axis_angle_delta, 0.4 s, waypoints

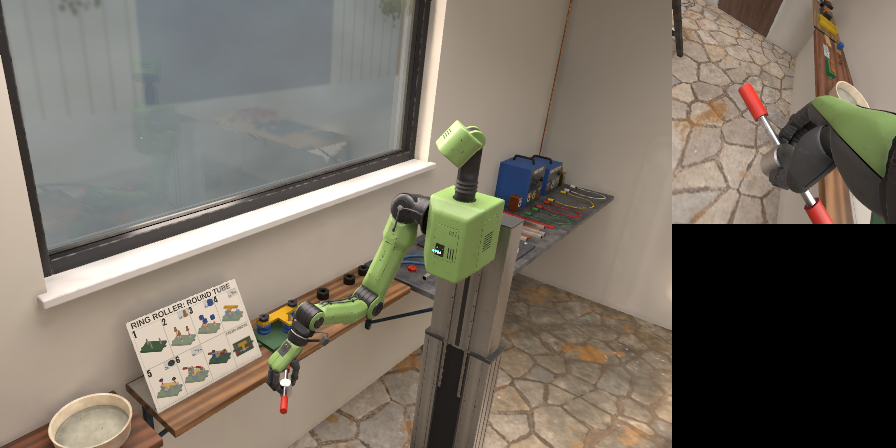R 562 -227 175, -9 2 -100, 96 -25 -9, 27, tips 15 25 124, 24 67 125, 7 68 126, -10 43 56. Base. Camera 1440 675 1243, -70 -59 -40, -66 75 5

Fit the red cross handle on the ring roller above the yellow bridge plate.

position: -0.1 0.0 0.2; rotation: 0.18 -0.91 0.37 0.1; gripper: 1.2; thumb: 0.2 2.2 -0.7; index: -0.1 -1.0 -0.3; middle: -0.1 -1.2 -0.5; ring: 0.0 0.0 0.0
base: 0.0 0.0 -3.9
